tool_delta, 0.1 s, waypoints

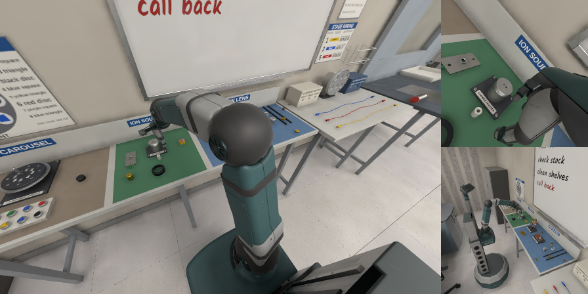R -278 458 517, -2 100 -2, -62 0 78, 34, tips 15 13 124, 15 80 125, 6 44 74. Base. Head -27 44. Camera 566, 0 69 72, 100 0 0

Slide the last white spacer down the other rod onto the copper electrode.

R528504521500500499499t500500499i500500500m500500500 B500500500
